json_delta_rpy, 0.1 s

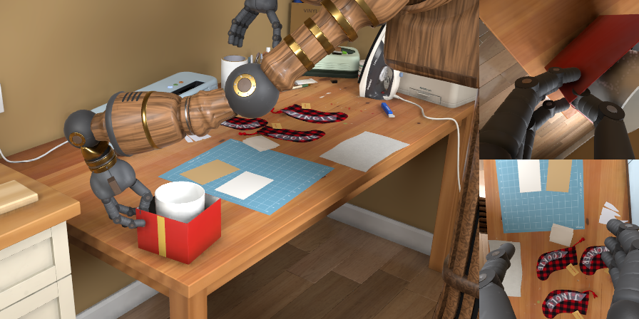R 672 -105 304, -12 38 -92, 99 10 -9, 115, tips 0 -67 145, 23 65 147, 0 66 147, -23 64 147. L 488 523 74, -20 -34 -92, -49 -78 39, 3, tips 0 13 144, 23 14 138, 0 -7 148, -23 9 139. Camera -470 1354 780, 58 -71 -41, -77 -64 2

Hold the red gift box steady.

{"right": {"position": {"x": -0.2, "y": -0.3, "z": 0.0}}, "left": {"position": {"x": 0.0, "y": 0.0, "z": -1.4}, "grip": 0.00}}
